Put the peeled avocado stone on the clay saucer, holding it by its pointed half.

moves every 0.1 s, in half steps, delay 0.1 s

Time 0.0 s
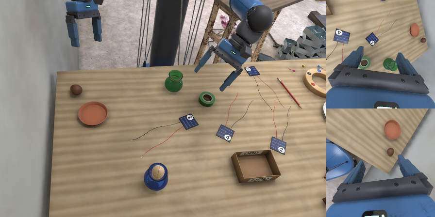C553 R457638422511589455446467422094e491604514 L560637391454582465414469541094e591604490

hold
B503501504
B510503514
B519505525
B525507532
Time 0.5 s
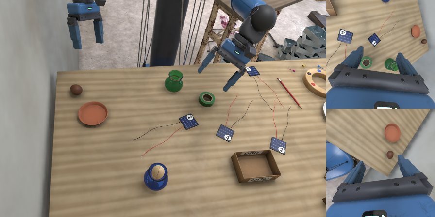C553 R460637417513588455448467421094e492604512 L564637390456582464413470539094e592604489

B528508535
B525508533
B518505525
B509502512
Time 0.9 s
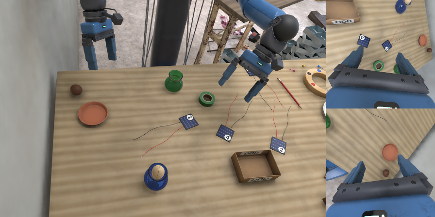C553 R475638397517589457456468416094e497604496 L581638380459582460410469529094e598604483

hold
hold
hold
hold
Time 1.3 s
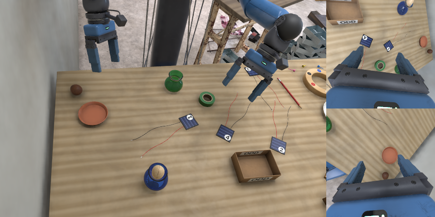C553 R476638397518588457457467416094e498604493 L582637381460582459409470529094e600604482

hold
hold
hold
hold
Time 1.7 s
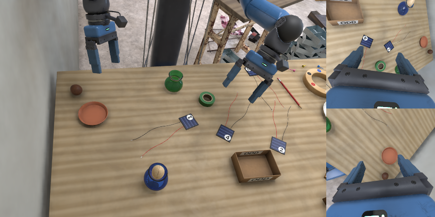C553 R477638396517589457457467416094e498604493 L583638380460582459409469528094e600604482

R514500474497506497460
R533504442495514491460
R547506419496518487460
R553506406495522485500
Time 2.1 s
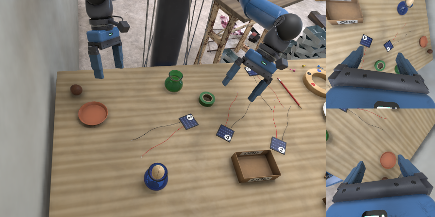C553 R481638388518587454450467420094e496604490 L582637381460582459409470529094e600604482

R556506403492524484500
R555506407492524482465
R555506407491522480500
R555506407493522479500
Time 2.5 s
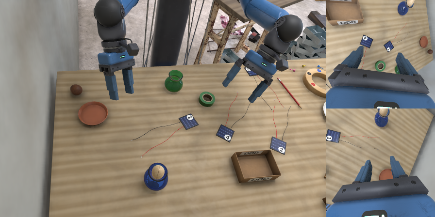C553 R492640369520583448435471430052e492605478 L583637380460582459409469529094e600604482

R555506406493522479500
R555508406492522477500
R555510406494520477500
R555510407494520477500
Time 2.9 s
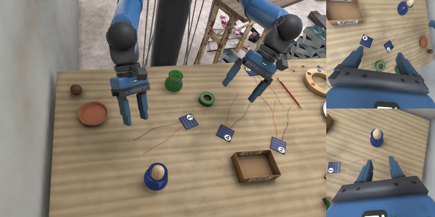C553 R505642346524576439419481445046e492604464 L583637380460582459409470529094e600604482

R555510407494520475500
R554512410495518474500
R546512423497516478500
R535510442499512484500
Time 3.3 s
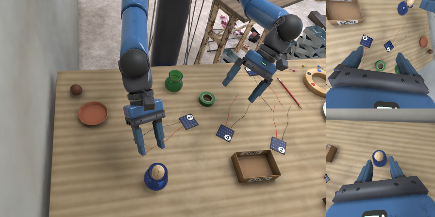C553 R517645326528569433410495457046e494599447 L583637380460582459409470529094e600604482

R519506468499506490500
hold
hold
hold
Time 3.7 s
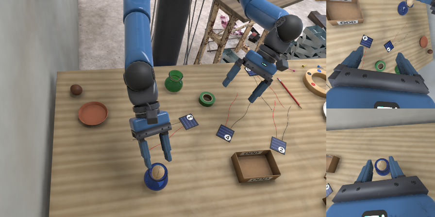C553 R520646320529567431408500461046e496595439 L583637380460582459409469529094e600604482

R507520489
R512542479
R509542484
R504532494
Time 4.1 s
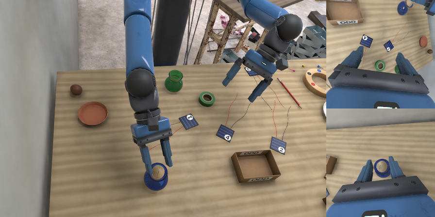C553 R521651318529566431408500461046e496593436 L583637380460582459409470529094e600604482

R500520500
R499512503
hold
hold
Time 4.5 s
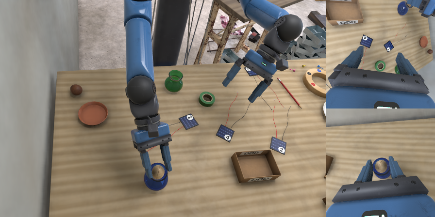C553 R522656317529567431408500461046e497592433 L583637380460582459409469529094e600604482

hold
hold
hold
R500500500500500500485
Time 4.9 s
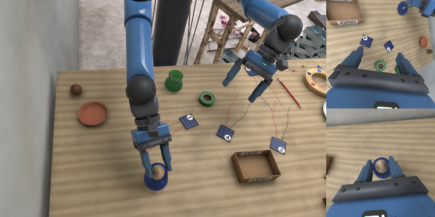C553 R522656317529567431408500461046e497592433 L583637380460582459409469529094e600604482

hold
hold
hold
hold
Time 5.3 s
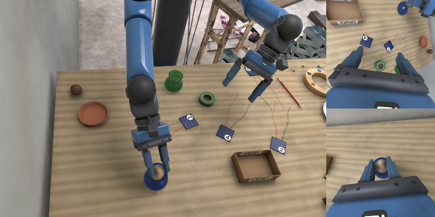C553 R522656317529567431408500461034e497592433 L583637380460582459409469529094e600604482

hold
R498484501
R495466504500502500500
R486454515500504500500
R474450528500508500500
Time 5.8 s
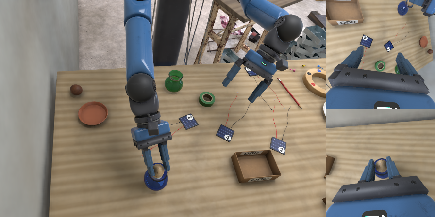C553 R521653317529567431408500461034e497593435 L583637380460582459409469529094e600604482

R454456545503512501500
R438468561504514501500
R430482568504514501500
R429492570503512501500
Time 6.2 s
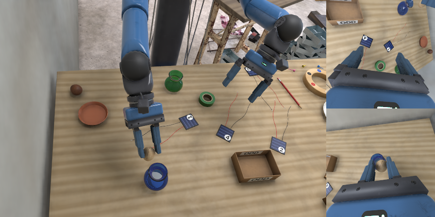C553 R514644325524568430405500468034e494599448 L583637380460582459409469529094e600604482

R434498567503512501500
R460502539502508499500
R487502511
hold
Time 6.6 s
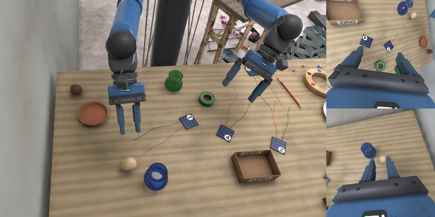C553 R500642340517569430403500476031e491603461 L582637380460582459409469529094e600604482

hold
R500500500
hold
hold
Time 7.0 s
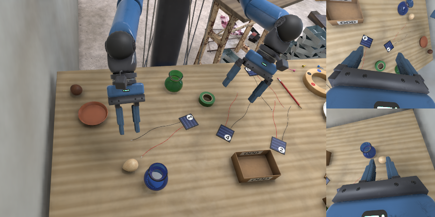C553 R499643340517569430403501477031e491603461 L583637380460582459409469529094e600604482

R500508500e500510500 L500510500e500510500
R500526500e500526500 L500526500e500526500
R500542500e500538500 L500540500e500538500
R500550500e500542500 L500550500e501542502
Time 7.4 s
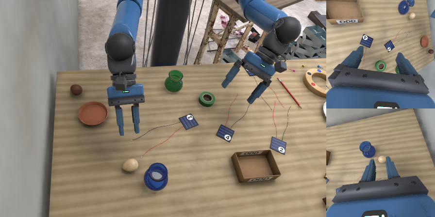C553 R499645340517569430403501477031e491606461 L583640380460582459409470529094e600607482

R500550500e500542500 L500550500e501542502
R500542500e500542500 L500542500e500542500
R500538500e500542500 L500540500e500542500
R500538500e500542500 L500538500e500542500
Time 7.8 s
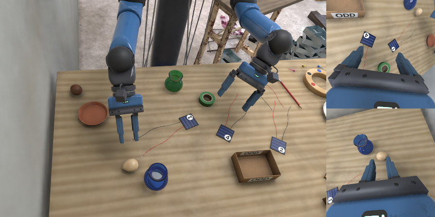C553 R499656340517570430403501477031e491615461 L583651380460582459409469529094e600616483

R500530500e500542500 L500530500e499540498
R500514500e500528500 L500514500e501528497
hold
hold
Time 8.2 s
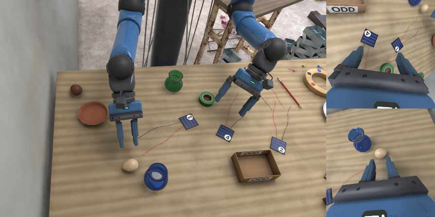C553 R499662340517569430403501477031e491623461 L583657380460582459409469529094e600624482

hold
hold
R501496496504480520521
R501490491511460539500
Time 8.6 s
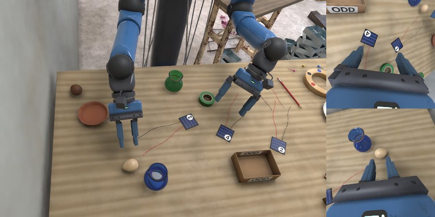C553 R499662340517569430403501477031e491623461 L583657380460582459409469529094e600624482

R500486487515452544500
R499486485514450542500
R500486481513448540500
R499488479515448537500
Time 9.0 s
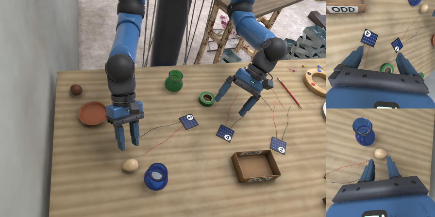C553 R499660337516580443420477445042e491620451 L583657380460582459409469529094e600624482

R499492479516448535500
R499498477517446532500
R499502477517444530500
R499506479516444528500
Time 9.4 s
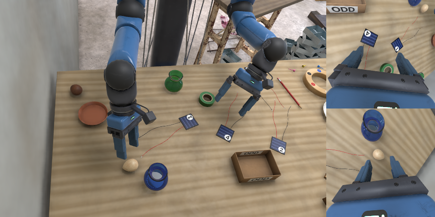C553 R499658333513590459456468416052e492614436 L583657380460582459409470529094e600624482

R500508481517444526500
R499508484519442525500
R499508490518442521500
R498506494517446518500
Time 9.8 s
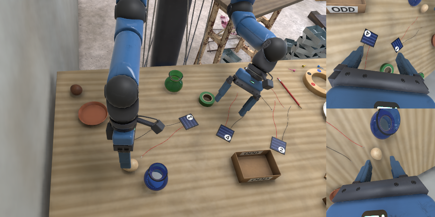C553 R499660328508597477503476403052e493604422 L583657380460582459409470529094e600624482

R499502498512466511500
hold
hold
hold
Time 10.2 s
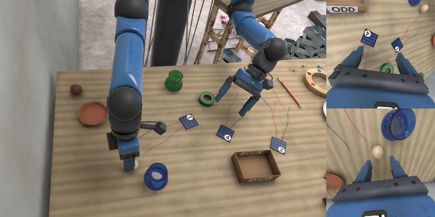C553 R499661327504599487530486406052e494598415 L583657380460582459409469529094e600624482

hold
R501528502
R503552501
R502550499500502500500
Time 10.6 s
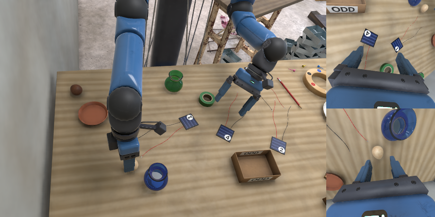C553 R499663328504599487530486405052e494598415 L583657380460582459409469529094e600624482

R499536498
R500524500
R501516502500502500500
R501508502
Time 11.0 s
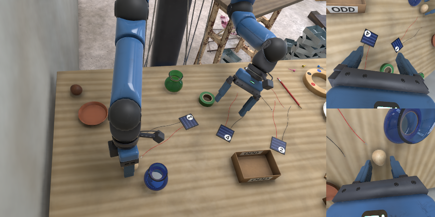C553 R499673327504599487529487405052e494596413 L583657380460582459409469529094e600624482

hold
R500500500
hold
R500500500500500500478
hold
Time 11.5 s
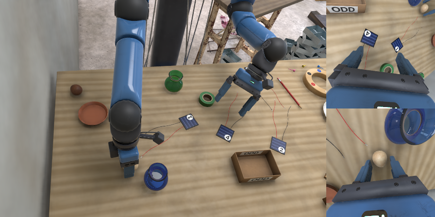C553 R499674328504599487528487405052e494595413 L583657380460582459409469529094e600624482

R500498500
hold
hold
hold
R500500500498500501494
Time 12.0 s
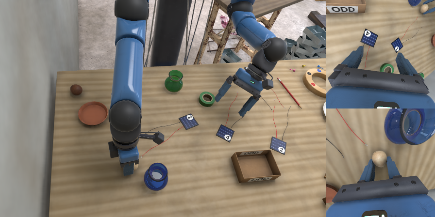C553 R499674328504599487528487405036e494595412 L583657380460582459409469529094e600624482

hold
R500498500500500500500
hold
hold
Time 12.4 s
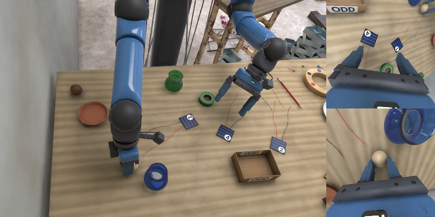C553 R499674328504599487528486405036e494595413 L583657380460582459409469529094e600624482

R500490500
R499480503499502498500
R496472508501510496500
R494466513500520494500
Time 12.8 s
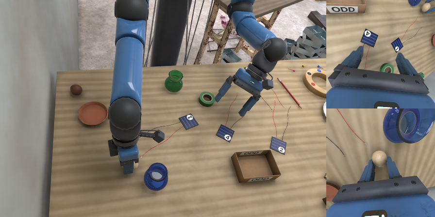C553 R499671328504599486526486405036e494597414 L583657380460582459409469529094e600624482

R484464522499528490500
R474468536500532487500
R468476542500532487500
R467484545500534487500
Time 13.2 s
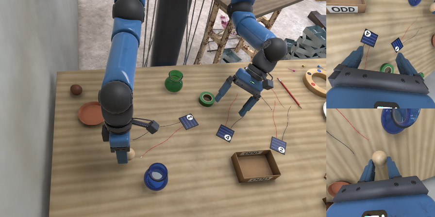C553 R495663334509598484504484401036e491604422 L583657380460582459409469529094e600624482

R465490548500534487500
R465494548500532487500
R465496548500532487500
R465498548500534487500
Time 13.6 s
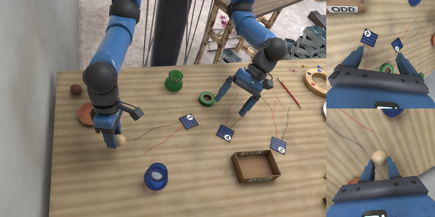C553 R487661344514597481478484404036e488612433 L583657380460582459409469529094e600624482

R465500548500534487500
R467500547500532487500
R467500547500532487500
R467502547500534487500
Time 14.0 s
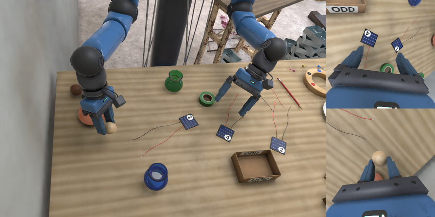C553 R480661355518595476453487413036e485618445 L582657380460582459409469529094e600624482

R467504547498534488500
R467506547498534488500
R467508547500532487500
R469508546500532487500
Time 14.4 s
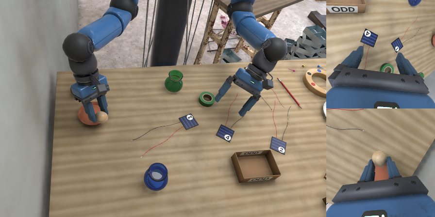C553 R473662365520593470431492428036e485622456 L583657380460582459409469529094e600624482

R470510544500532487500
R475514538499528490500
R480516528499522492500
R487516519500516494500
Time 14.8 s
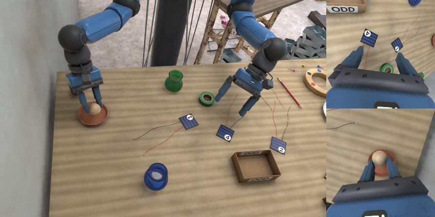C553 R467665374521591464416498446036e486624466 L582657380460582459409469529094e600624482

R494510508501510497500
hold
hold
hold
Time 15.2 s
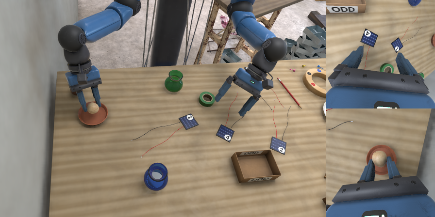C553 R466667376521591464413500451036e487624469 L583657380460582459409469529094e600624482

R500516500
R500532500
R500532500
R500522500
